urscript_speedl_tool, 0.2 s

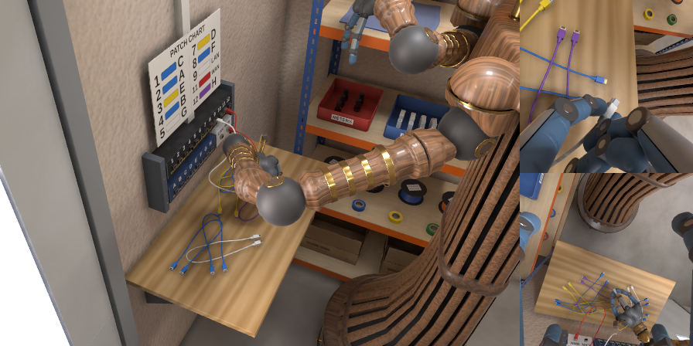R 384 662 1340, 13 97 -21, -71 -5 -70, 195, tips 0 -110 179, 109 0 179, 0 109 179, -109 0 179. L 110 1115 1198, 47 82 31, 76 -56 32, 0, tips 0 -21 146, 13 0 180, 0 25 104, -13 0 180. Base. Camera 1254, 3 66 75, 100 -5 0

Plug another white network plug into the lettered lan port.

speedl(in_tool([0.000, 0.000, 0.000, 0.00, 0.00, 0.00]), a=5) # right
rq_move(0) # right
set_thumb([0.000, 0.000, 0.000]) # right
set_index([0.000, 0.000, 0.000]) # right
set_middle([0.000, 0.000, 0.000]) # right
set_ring([0.000, 0.000, 0.000]) # right
speedl(in_tool([0.012, 0.001, -0.045, -0.22, 0.32, -0.59]), a=5) # left
rq_move(255) # left
set_thumb([0.000, 0.000, 0.000]) # left
set_index([0.000, 0.000, 0.000]) # left
set_middle([0.000, 0.000, 0.000]) # left
set_ring([0.000, 0.000, 0.000]) # left
set_base([0.000, 0.000, 0.00])
